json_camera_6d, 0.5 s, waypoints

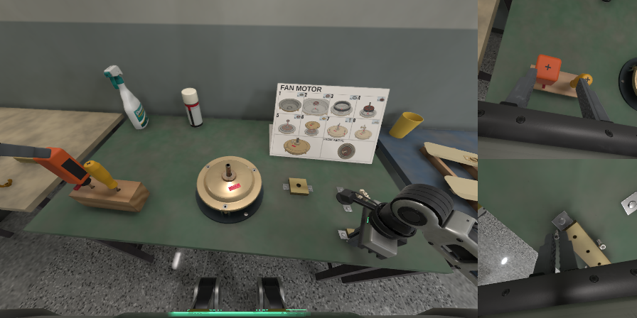R 312 219 431, 0 66 75, 55 -63 55, 8. L -437 -15 328, 6 7 100, 100 7 -7, 58. Base. Head 0 49. Camera 496, 0 -66 -75
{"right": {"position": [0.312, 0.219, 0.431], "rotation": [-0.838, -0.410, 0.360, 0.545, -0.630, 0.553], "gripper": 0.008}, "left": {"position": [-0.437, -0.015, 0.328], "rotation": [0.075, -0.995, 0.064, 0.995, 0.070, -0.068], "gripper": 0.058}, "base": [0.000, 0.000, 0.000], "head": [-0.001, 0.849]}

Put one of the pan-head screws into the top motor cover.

{"right": {"position": [0.312, 0.219, 0.431], "rotation": [-0.838, -0.410, 0.360, 0.545, -0.630, 0.554], "gripper": 0.000}, "left": {"position": [-0.453, -0.005, 0.325], "rotation": [0.089, -0.995, 0.047, 0.994, 0.086, -0.070], "gripper": 0.058}, "base": [0.000, 0.000, 0.000], "head": [-0.001, 0.846]}
